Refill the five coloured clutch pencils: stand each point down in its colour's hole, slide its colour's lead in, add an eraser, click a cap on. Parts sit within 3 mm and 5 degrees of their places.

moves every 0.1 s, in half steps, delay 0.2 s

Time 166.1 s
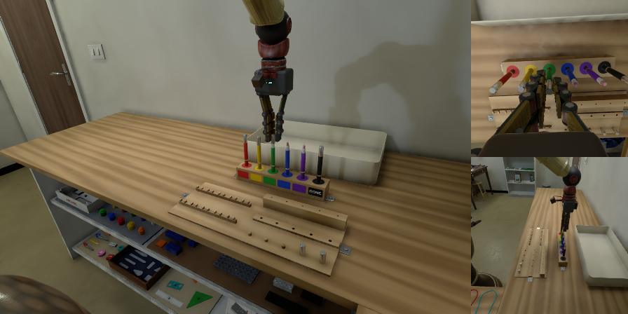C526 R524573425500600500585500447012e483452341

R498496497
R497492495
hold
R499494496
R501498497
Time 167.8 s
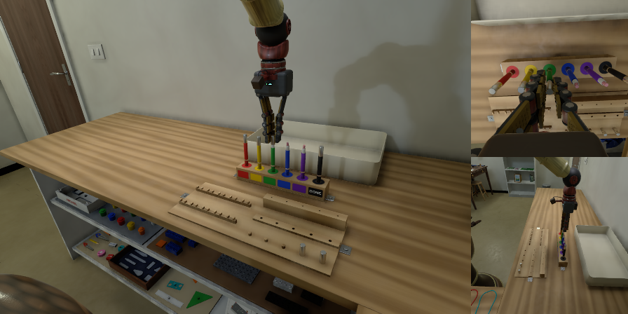C526 R524573425500600500585500447012e483452341

hold
R498504497
R498512497
R499520496
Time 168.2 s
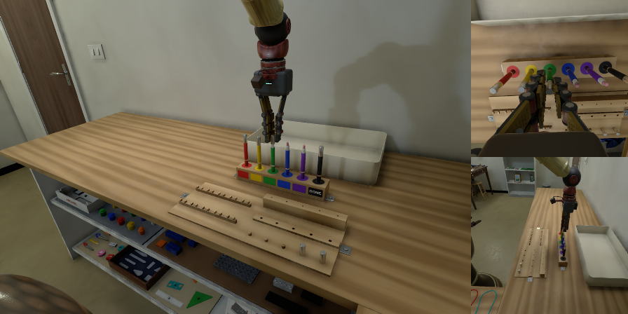C526 R523573425500600500585500447012e483452341

R501520497
R499514496
R498510494
R498504494
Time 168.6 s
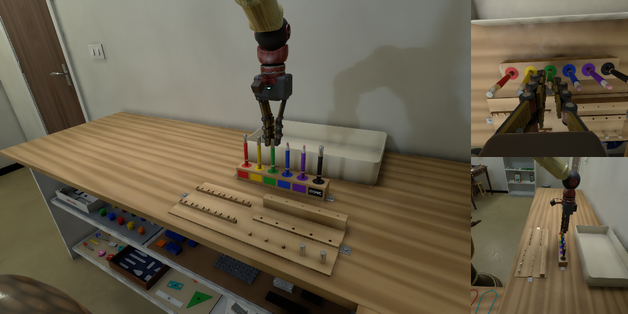C526 R523576425500600500585500447012e483453342

R499498496
hold
R498498494
hold
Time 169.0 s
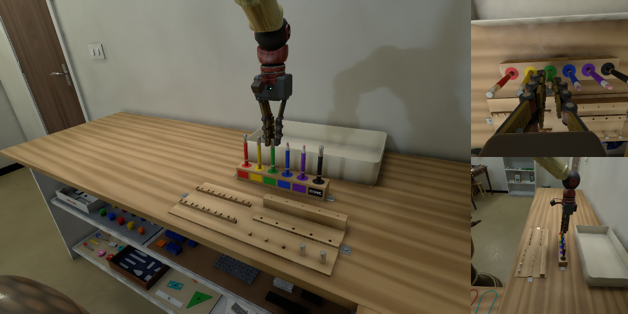C526 R523576425500600500585500447012e483454342

hold
hold
hold
R499498498500500500511
